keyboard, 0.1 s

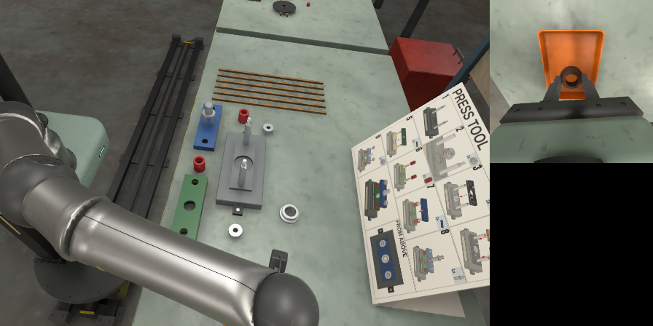R 75 581 77, 0 100 0, 100 0 -9, 39. Base. Camera 649, 7 79 61, 100 -9 0

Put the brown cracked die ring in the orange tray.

> f9 x10
